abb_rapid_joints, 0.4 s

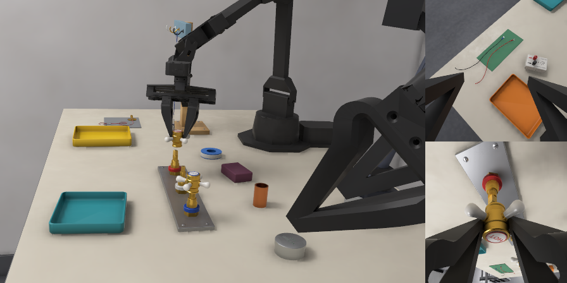R joints 34 4 114 27 45 -60, 366 -187 98, 9 44 -89, -98 22 1, 24. L joints -40 -24 113 39 85 93, 334 535 277, 48 -41 -77, -70 -71 -6, 66. Camera 440 745 374, -15 -94 -29, -99 14 6
T_ROB_R: MoveAbsJ [33.8,4.2,114.2,26.6,44.8,-59.8], vmax, fine, tool0;
T_ROB_R: g_MoveTo 24.3;
T_ROB_L: MoveAbsJ [-40.2,-24.4,112.8,39.0,85.2,92.8], vmax, fine, tool0;
T_ROB_L: g_MoveTo 66.0;

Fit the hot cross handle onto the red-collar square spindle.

T_ROB_R: MoveAbsJ [33.8,5.4,113.8,26.3,44.7,-60.3], vmax, fine, tool0;
T_ROB_R: g_MoveTo 14.3;
